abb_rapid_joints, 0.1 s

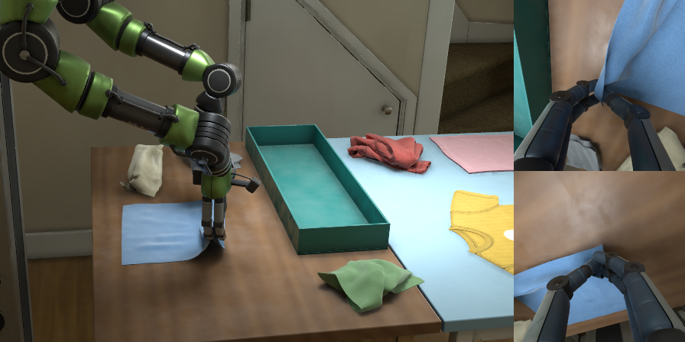R joints 0 -17 83 45 -58 89, 331 -153 52, 1 0 -100, -36 -93 -1, 0, tips 0 -6 145, 12 -1 146, -12 3 148. L joints -25 -4 74 14 -91 29, 364 76 56, 26 0 -97, -96 -12 -26, 0, tips 0 4 146, 12 -6 148, -12 -5 146. Torso joints 835. Base. Camera 127 -1543 788, 18 90 -39, 98 -18 4
T_ROB_R: MoveAbsJ [-0.4,-17.3,83.4,45.1,-57.9,89.4], vmax, fine, tool0;
T_ROB_R: g_MoveTo 0.0;
T_ROB_R: Set_thumb [0.0,-5.6,145.4];
T_ROB_R: Set_index [11.5,-0.5,146.2];
T_ROB_R: Set_middle [-11.5,2.8,147.5];
T_ROB_L: MoveAbsJ [-25.1,-3.9,74.4,14.1,-91.3,28.8], vmax, fine, tool0;
T_ROB_L: g_MoveTo 0.0;
T_ROB_L: Set_thumb [0.0,4.4,145.9];
T_ROB_L: Set_index [11.5,-5.6,148.2];
T_ROB_L: Set_middle [-11.5,-4.8,146.4];
Set_torso [835.1];
Set_base [0.0,0.0,0.0];

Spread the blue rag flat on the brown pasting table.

T_ROB_R: MoveAbsJ [-0.6,-13.5,77.7,45.8,-56.3,88.3], vmax, fine, tool0;
T_ROB_R: Set_thumb [0.0,7.8,138.2];
T_ROB_R: Set_index [11.5,-10.2,141.1];
T_ROB_R: Set_middle [-11.5,-9.9,141.2];
T_ROB_L: MoveAbsJ [-24.0,0.7,66.3,12.6,-88.5,25.8], vmax, fine, tool0;
T_ROB_L: g_MoveTo 0.4;
T_ROB_L: Set_thumb [0.0,-10.8,138.2];
T_ROB_L: Set_index [11.5,9.1,141.4];
T_ROB_L: Set_middle [-11.5,5.3,141.8];
Set_base [-0.1,0.0,0.0];
